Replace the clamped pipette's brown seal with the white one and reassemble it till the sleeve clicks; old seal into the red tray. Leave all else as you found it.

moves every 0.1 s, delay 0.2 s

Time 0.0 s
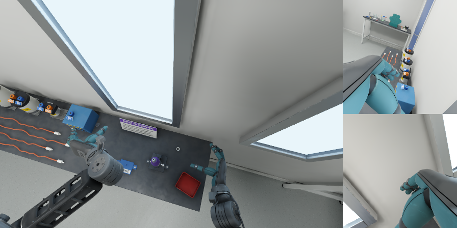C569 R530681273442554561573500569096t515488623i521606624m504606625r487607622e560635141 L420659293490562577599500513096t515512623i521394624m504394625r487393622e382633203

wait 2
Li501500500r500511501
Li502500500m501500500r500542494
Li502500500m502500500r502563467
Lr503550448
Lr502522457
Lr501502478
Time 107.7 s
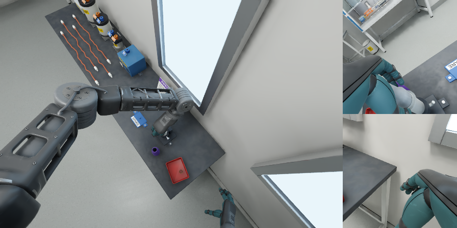C569 R547720228468591528565500576096t515488623i521606624m504606625r487607622e559620127 L484700308501600500570499571049t515485624i524421626m506421625r490459565e434608297

L501500501498438500500e460508492
L501500502498438500500
L500500503498438500500
L500500502498439499500e449502483
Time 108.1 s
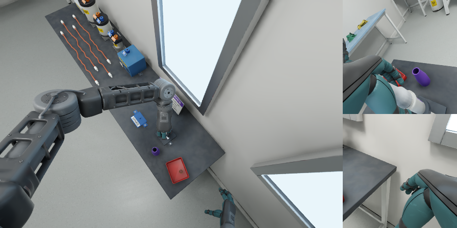C569 R547721228468591527565500576096t515488623i521606624m504606625r487607622e559620127 L485700308500600501488499599050t515486624i524421626m506421625r490460566e420612294

L500500502498441499500
L500500502498443499500
L500500501498451499500
L500500501498459499500
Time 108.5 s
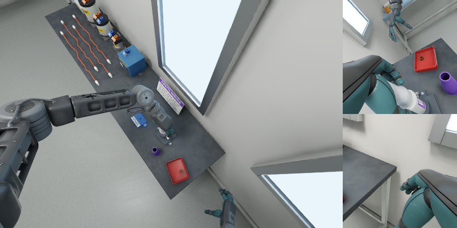C569 R547721228468591527565500576096t515488623i521606624m504606625r487607622e559620127 L485700308499600501411499546050t515486624i524421626m506421625r490460566e395613285

L500500501498463499500e482503486
L500500501498463499500e483516475
L500499501499463499500e487528466
L500500501499463499500
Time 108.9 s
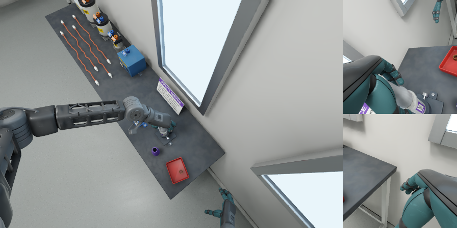C569 R547721228468591528565500576096t515488623i521606624m504606625r487607622e559620127 L485700308499600500400499497050t515486624i524421626m506421625r490460566e388612281

L500500502499461499500
L499500502499457500500
L499500502499453500500
L499501502500447499500
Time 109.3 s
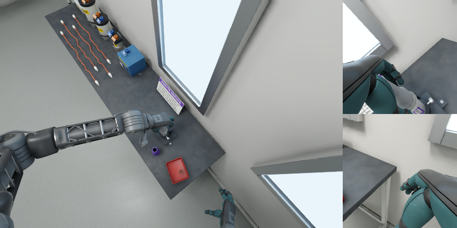C569 R547720228468591527565500576096t515488623i521606624m504606625r487607622e559620127 L485700308500600499417499445050t515486624i524421626m506421625r490460566e384624267

L498501502500442499500t500497500i500503500m500502500
L498501501499439500500t501496500i500502500e551537465
L499501500499439500500t500498500m500501500
L501501499499439500500t500498500i500501500m500501500e567524479
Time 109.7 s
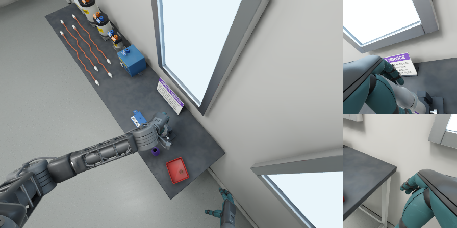C569 R547720228468591527565500576096t515488623i521606624m504606625r487607622e559620127 L485700308501600499481500402048t515485624i524422626m506422625r490460566e394640250

L502502497499440500500t500494499i500504499m500503499r500499498
L503501498499457501500t500496500i500505500m500505500r500499500
L503501498499481501500t500496500i500505500
Lt500497501i500504501m500504501r500500501
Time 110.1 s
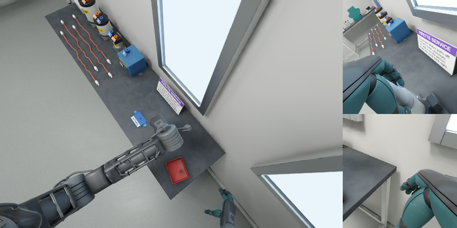C569 R547721228468591528565500576096t515488623i521606624m504606625r487607622e559620127 L485700308501600500563499422040t515480624i524425625m506424625r490460565e420651240

Lt500500501i500505500m500504500
Lt500502500i500506500m500505500
Li500506500m500505500
Li500506500m500505500
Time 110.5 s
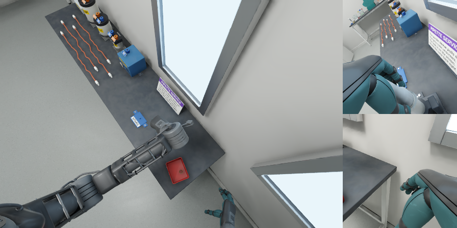C569 R547721228468591528565500576096t515488623i521606624m504606625r487607622e559620127 L485700307500600500570499429033t515479625i524432626m506431625r490459566e427651239

Li500504500m500505500
Li500501499m500505500
Lm500505500
Lt500495499i499505499m500501499
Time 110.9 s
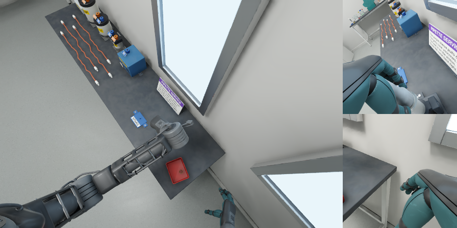C569 R547721228468591528565500576096t515488623i521606624m504606625r487607622e559620127 L485700307500600500570500429030t515481624i524435626m506436625r490459566e427651239

L502500499500501500500t501490499i499507499m500503498r500500498
Lt501485497i499510498m500506497r500500497
Lm500507497r500500497
Li498510497r500500497
Lr500500497
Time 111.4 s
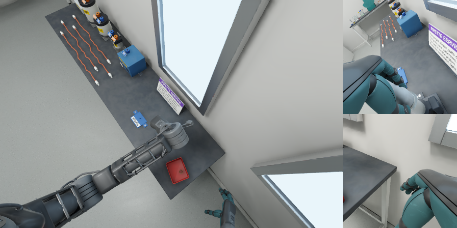C569 R547721228468591528565500576096t515488623i521606624m504606625r487607622e559620127 L485700307500600500570500428027t515478624i524436626m507437625r490459564e427651239

Lr500500497
Lr500500497
L502501499500502500500t501486497r500499497
L502500501501518500500t502476493i498515495m499511495
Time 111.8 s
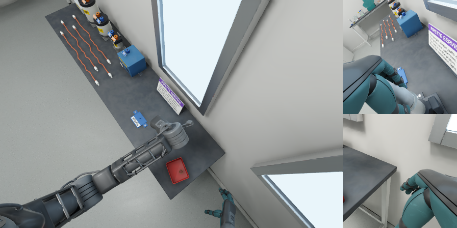C569 R547721228468591528565500576096t515488623i521606624m504606625r487607622e559620127 L485700307500600500570500428026t515478624i524436626m507437625r490459561e427651239

L501500502501540500500t504468489i497519493m499515493r500499498e453493511
L501500502501555500500t505468489r500499498
L501499501501558500500t505466488i497520492m499516493
L501499500502559500500i497520493e440472525
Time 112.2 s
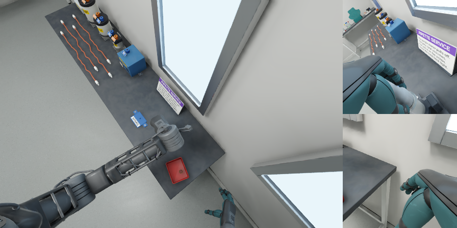C569 R547721228468591527565500576096t515488623i521606624m504606625r487607622e559620127 L485700308500600500547500412025t514477624i524437626m507438625r490458557e418650241

L501499500502559500500
L501499499501557500500
L501500498501555500500
L500500498501550499500
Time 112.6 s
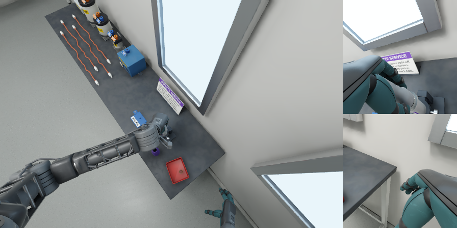C569 R547720228468591528565500576096t515488623i521606624m504606625r487607622e559620127 L485700308499600500464499407025t515477624i524437626m507438625r490457556e393639251

L500500498501543499500
L499500498500538499500
L499500498500536500500
L498501499501536500500e509476530
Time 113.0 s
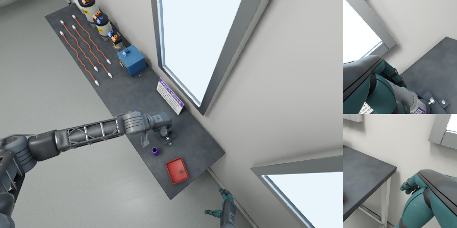C569 R547720228468591528565500576096t515488623i521606624m504606625r487607622e559620127 L485700308499600500411499454025t515477624i524437626m507438625r490457556e384624267

L498501500501535500500
L498501500500536500500
L497501500500542501500i496522491
L497501500501548501500
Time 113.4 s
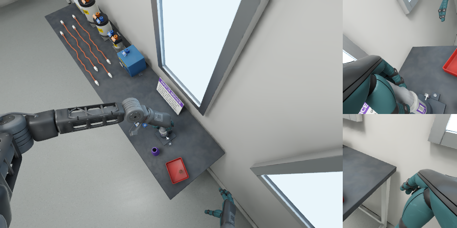C569 R547721228468591528565500576096t515488623i521606624m504606625r487607622e559620127 L485700308500600501400500504025t515477624i524436626m507438626r490457556e387615279

L497502501501553501500
L497502501501556501500
L497502502501558501500e550498520
L497502502501559501500
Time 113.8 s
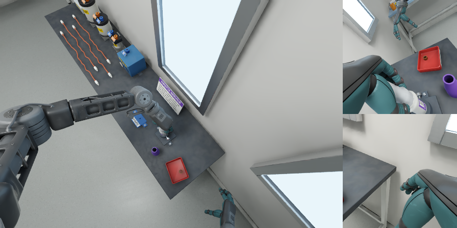C569 R547721228468591528565500576096t515488623i521606624m504606625r487607622e559620127 L485700308500600500425500566025t515476624i524436626m507438626r490457556e399616286

L497502503501559502500
L497503503502558502500e547490512
L497503503502558501500e541486511
L498503503502559501500
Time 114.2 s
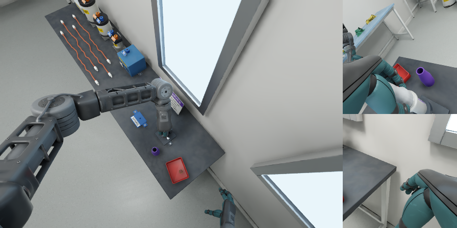C569 R547721228468591528565500576096t515488623i521606624m504606625r487607622e559620127 L485700307501600499500501600025t515476624i524436626m507438625r490457556e420615293

L498503503502559501500
L499503503502558501500e519488506
L500503503501541501500
L500503502501519501500t506466488m499515494
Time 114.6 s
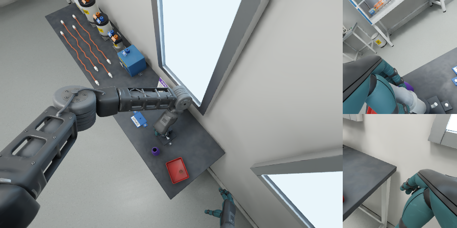C569 R547721228468591528565500576096t515488623i521606624m504606625r487607622e559620127 L484700308501600499582500558025t514477624i524437626m507438625r490457556e435608297

hold
hold
Lt504477494i498514495m499510496
Lt501494499i500503499m500502499
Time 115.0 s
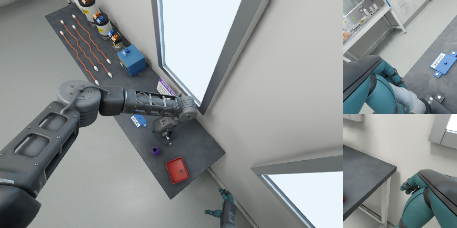C569 R547720228468591528565500576096t515488623i521606624m504606625r487607622e559620127 L484699308500600499594500534025t514477624i524437626m507438625r490457556e436607298

Lt500501500i500498500m500499500
Lt500503500i500496500m500496500
L501502501t500505500i499492500m500492500r500500501
Lt501505500i500490500m500489500r500501505
Lt501502500i500494500m500492500
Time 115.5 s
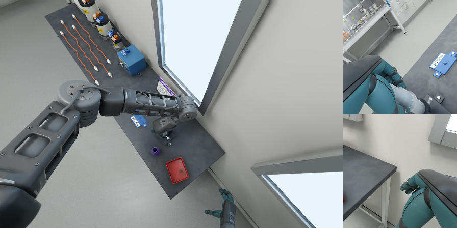C569 R547720228468591528565500576096t515488623i521606624m504606625r487607622e559620127 L484700308500600500594500534031t513481624i524434626m506435625r490457556e436607297

Lt501498500m500497500r500501505
L501501501500492500500t501499500i500497500m500497500r500501505
L502501501500470500500r500501505
L503500501499450500500
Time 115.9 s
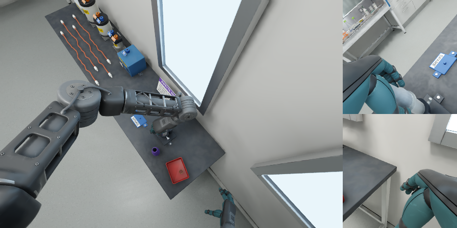C569 R547720228468591528565500576096t515488623i521606624m504606625r487607622e559620127 L484700309500600500593500538042t515482624i524426626m507426625r490459563e436607297

L502500501499441500500e483510495
L502500501499439500500
L502500502499438500500
L501500502498438500500t500498500i500502500m500501500e459508491
